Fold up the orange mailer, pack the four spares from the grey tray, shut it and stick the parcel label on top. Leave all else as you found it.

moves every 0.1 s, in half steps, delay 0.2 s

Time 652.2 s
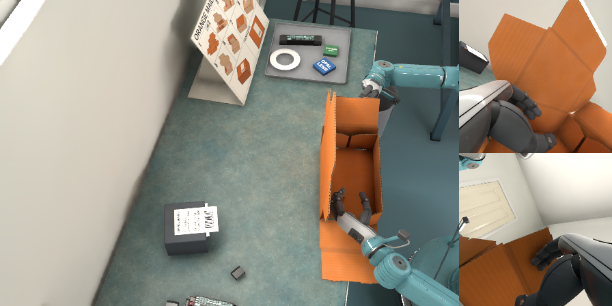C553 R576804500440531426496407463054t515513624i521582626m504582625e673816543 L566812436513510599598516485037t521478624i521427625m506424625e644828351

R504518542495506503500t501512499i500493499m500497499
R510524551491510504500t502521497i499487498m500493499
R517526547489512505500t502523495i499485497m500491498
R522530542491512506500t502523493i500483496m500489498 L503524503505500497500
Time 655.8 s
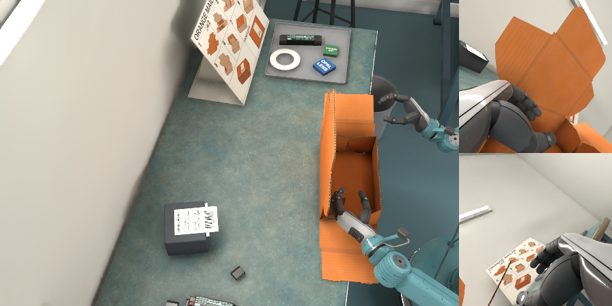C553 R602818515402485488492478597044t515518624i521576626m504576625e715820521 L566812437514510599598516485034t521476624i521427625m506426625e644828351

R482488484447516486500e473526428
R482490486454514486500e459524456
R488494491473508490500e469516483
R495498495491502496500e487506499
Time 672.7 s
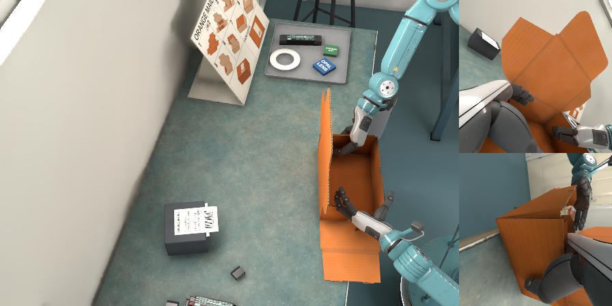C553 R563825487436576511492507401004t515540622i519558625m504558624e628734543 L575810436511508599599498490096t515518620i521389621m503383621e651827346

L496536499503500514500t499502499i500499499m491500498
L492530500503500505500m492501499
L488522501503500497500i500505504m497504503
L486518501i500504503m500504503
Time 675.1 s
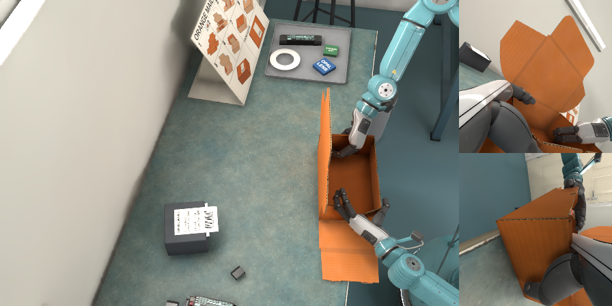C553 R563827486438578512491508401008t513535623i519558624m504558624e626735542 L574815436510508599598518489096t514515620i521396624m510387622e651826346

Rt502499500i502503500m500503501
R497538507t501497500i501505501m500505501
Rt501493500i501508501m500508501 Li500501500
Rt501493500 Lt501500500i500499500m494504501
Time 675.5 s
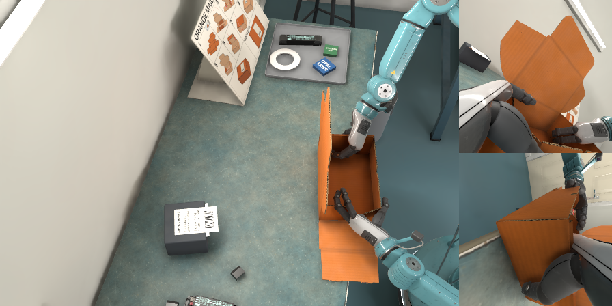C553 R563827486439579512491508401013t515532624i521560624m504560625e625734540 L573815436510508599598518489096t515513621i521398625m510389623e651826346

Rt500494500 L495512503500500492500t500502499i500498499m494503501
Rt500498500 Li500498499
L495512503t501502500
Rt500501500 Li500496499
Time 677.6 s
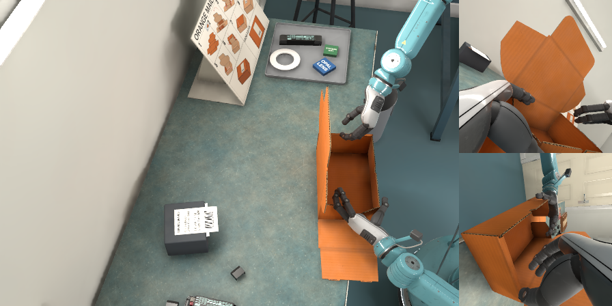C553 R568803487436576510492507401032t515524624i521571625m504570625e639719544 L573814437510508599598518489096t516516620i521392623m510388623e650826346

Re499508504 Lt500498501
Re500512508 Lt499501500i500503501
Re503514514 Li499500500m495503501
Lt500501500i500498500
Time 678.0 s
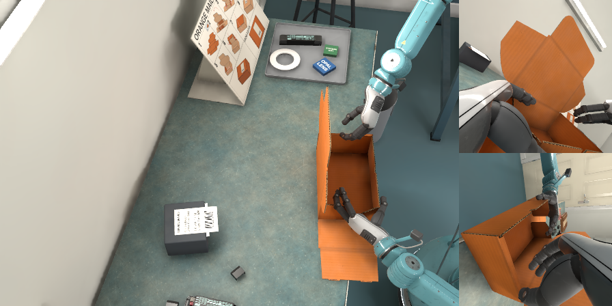C553 R568803486436576510492507401032t515524624i521571625m504570625e639720545 L573814436510508599598518489096t516512622i521398625m510390623e650826346

Re503516514 Lm494502502
R498502500e502526518 Lt500501500
Re505526521 Lt500501499
Re505532523 Li500498499
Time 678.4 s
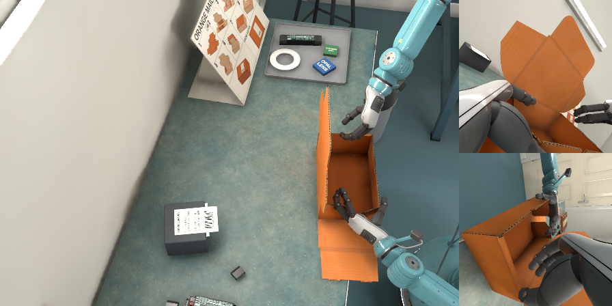C553 R568803486436576510492507401032t515524624i521571625m504570625e639722547 L573815436510508599598518489096t516514622i521397625m510390623e650826346

Re507544529
Re507554531 Lt499500500
Re507558529
Re508560525
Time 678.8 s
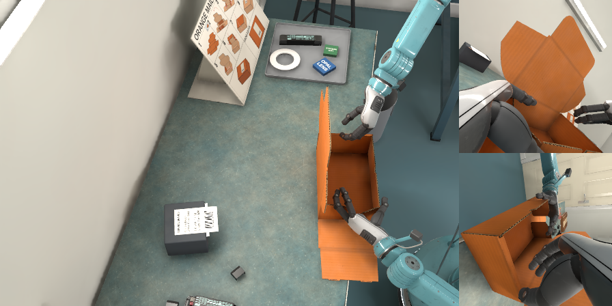C553 R568804486436577510492507401032t515524624i521571625m504570625e640729552 L573814436510508599598518489096t516516621i521400626m510390624e650826346

Re507560523
Re506562519
Re506564515
R498502499e502560510 L500512500
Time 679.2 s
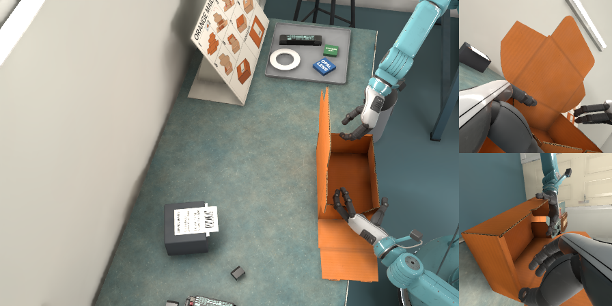C553 R568804487437577510492507401032t515524624i521571625m504570625e642742558 L573814436510509599598518489096t515516621i521400626m510390624e650826346

R496500484497500488500e484534493 L500502500
R495498468492500475500 L502488500
R494496456489500470500 L502478500
R494496456489500470500 L503474495t500498501i500497499
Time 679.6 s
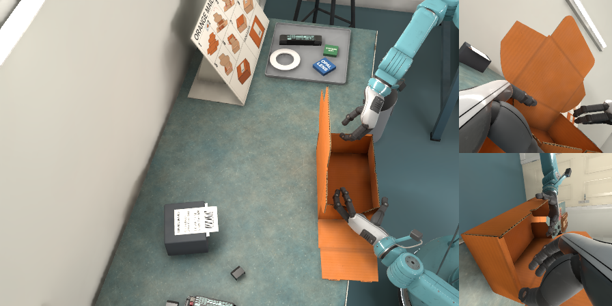C553 R567804486439579510492507401032t515524624i521571625m504570625e641753559 L573814437510509599598517489096t515516621i521400626m509390624e650826345

R494498456491500469500 L503476470497496495500t500489503i500503501m500505500
R494504456491500469500 L505484441489492490500t500477505i499511503m500509501
R495524460491500471500 L508490426487492489500t500499501i500499499m500504500
R493550469493500477500e468526470 L510496428487490489500t500504500i500498498m500506500
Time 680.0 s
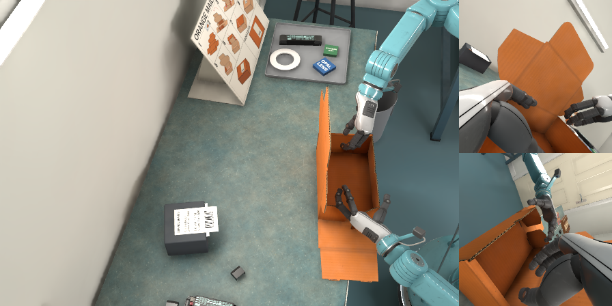C553 R567804476458591504493501400032t515524624i521571625m504570625e632752552 L573809434509509599599514490096t515513622i521401626m504394625e649824341

R492576481495500487500e479536478 L520510446488490491500t500501500i501501498m500509500
R493588489e486544485 L533524464488492491500t500490500i500508499m500512500
R495586495e491544490 L538534479490494492500t500488500i500503500m500505500
R496574499e496538493 L535538490492494494500t500491500i500504500m500505500
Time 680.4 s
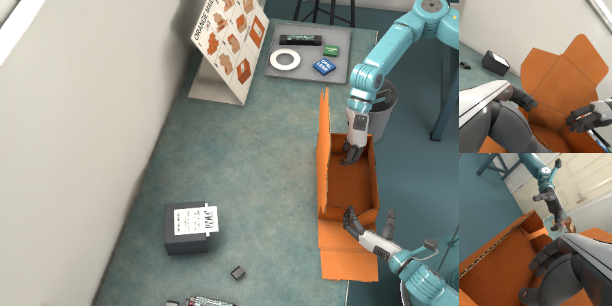C553 R566813469474597499493497400032t515524624i521571625m504570625e625757546 L576809419503518598600505496088t515507624i521405626m504403625e657817331

R498560500e499530494 L524538498495496497500t500495501i500507500m500504500
R500544500 L514536509t500499500i500501500m500501500
R502532500 L497526523t500501500i500499500m500501500
L480512536t500492500i500504500m500503500
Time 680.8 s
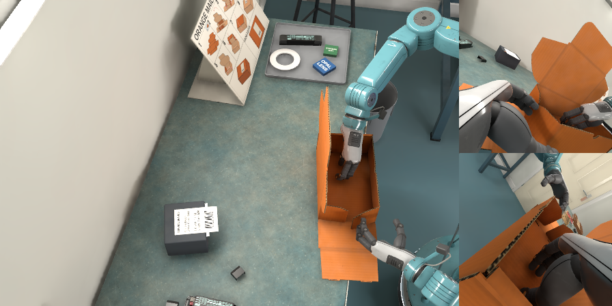C553 R565828468474597498493496400032t515524624i521570625m504570625e624765544 L583817416499524597600501500067t515494625i521413626m504412625e667815330

Rt501501501 L479504544t500501500i500501500m500502500
R501532504t501500501 L490502543t500499500i500502500m500502500
Rt501504500i500499500m500498500 L497500540t500502499i500498500m500499500
R501532504500498498500t501508499i500496499m500497499 L502500536
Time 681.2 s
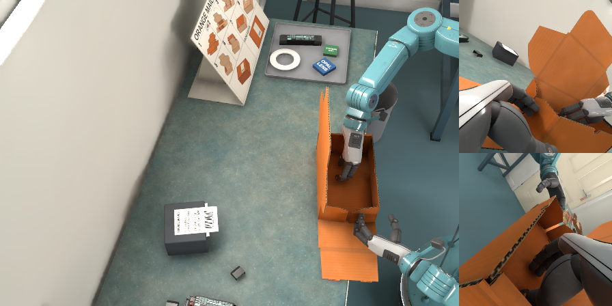C553 R565828468473596499492496400033t514522624i521569625m504570625e624765544 L581820423500524597600501500061t515491625i521415626m504414625e665820337

L504500528
Rt502507499 L505502519
Ri500497500
Rm500501500 L497502503t500497500i500499500m500502500
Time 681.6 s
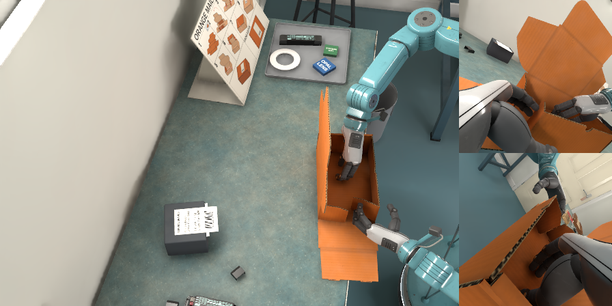C553 R565828468473596499492497400031t514523624i521569625m504568625e624765544 L582820431500524597600501500064t515493624i521414626m504413625e666825345

L489502488t500494500i500502500
L483502471t500492500i500504500m500502500
L482500459t500493500i500505500m500502500
L483502455500500498500t500494500i500505500m500503500
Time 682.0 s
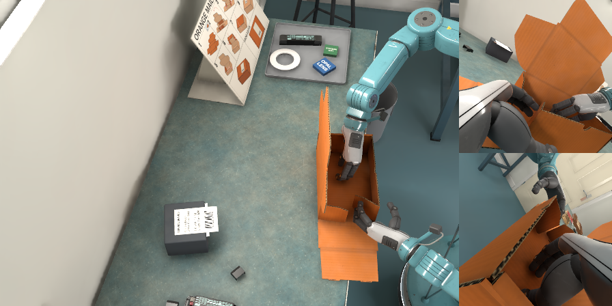C553 R565828468473596499493497400031t514523624i521569625m504568624e624765544 L582820431500524597600501500061t515490624i521413626m504415625e666825346

Ri500497500m500499500 L488502456t500494500i500506500m500505500
L492502457t500493499i500506499m500505499
L495502470t499500500i500503500m500503500
Lt500498500i500503500
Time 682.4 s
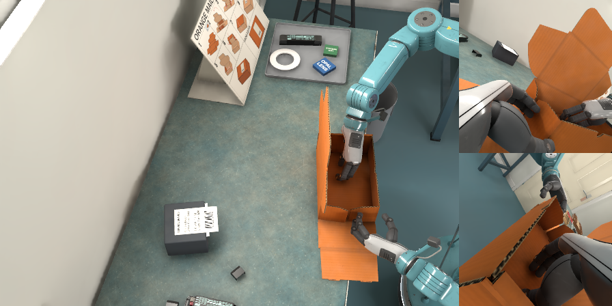C553 R565828468473596499493496400031t514523624i521569625m504568624e624765544 L579820422500524597600500500048t515482624i521420626m504418625e663820335

Rt502506500 Lt501488498i500509499m500505500
Ri500498500m500501500 Lt500502500i500501500m500503500
Rt502505500 Lm500502500
Ri501499500
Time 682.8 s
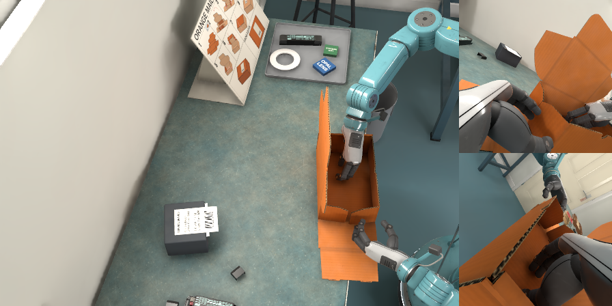C553 R565828468473596498493496400030t514523624i520569625m504568624e624765544 L579820418500524597600500500037t515476624i521426625m504422625e663817331

Rt501503500
L494504501
Rt501503500
Ri500499500
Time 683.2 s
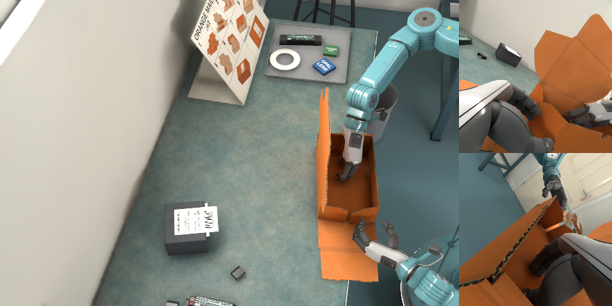C553 R565828468473596499493497400031t514523624i521569625m504568624e624765544 L579820418500524597600500500042t515481624i521425625m504424625e663817331

Rt501504500
hold
L496502511t500506500i500495500m500495500
L499502533
L501502549
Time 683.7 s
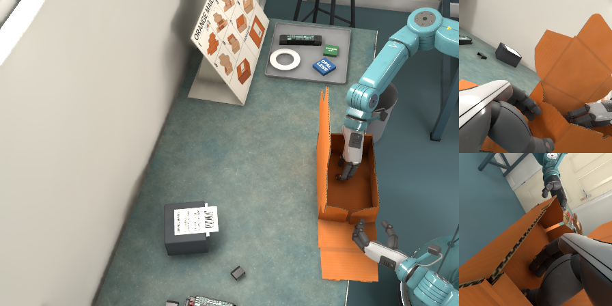C553 R565828468473596499493497400031t514523624i521569625m504568624e624765544 L579820418500524597600500500042t515482624i521424625m504424625e663817331

L502502551t500503500i500497500m500498500
L504500544
L507502537i500498500m500499500
L507502531t500499500i501500500m500501500
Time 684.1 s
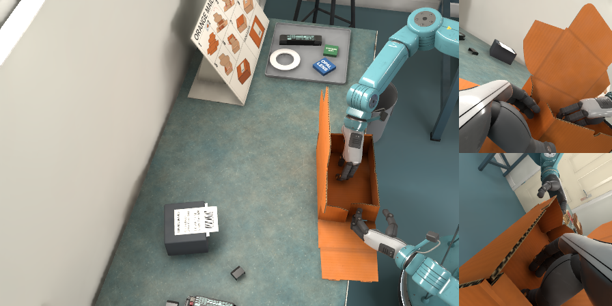C553 R565828468473596499493497400031t514523624i521569625m504568624e624765544 L580820428500524597600500500054t515488624i521419625m504419625e663823340

L508502527
L506502519i500501500
L505502513
L504502507
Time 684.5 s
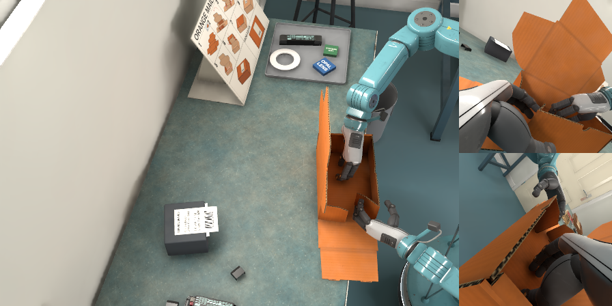C553 R565828468473596499493497400031t514523624i521569625m504568624e624765544 L582820434500524597600500500053t515487624i522418625m504419625e665827348

Li500501500m500499500
L493504497
L485502487
L480502474t500497500i500502500m500501500
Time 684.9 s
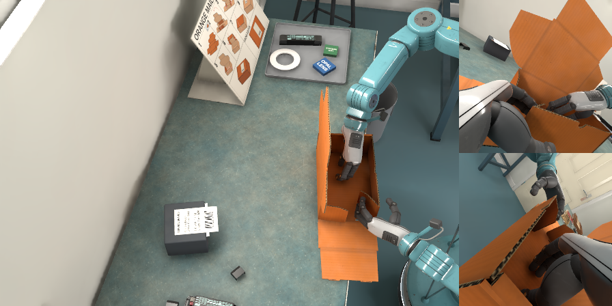C553 R565828468473596499493497400031t514523624i521569625m504568624e624765544 L583820435500524597600500500053t515487624i521418625m504419625e666827350

L480502466t501493500i500504500m500503500
L480502459i500504500
L484502457t500494500i500504500m500503500
L487502454t500494499i500505499m500504499
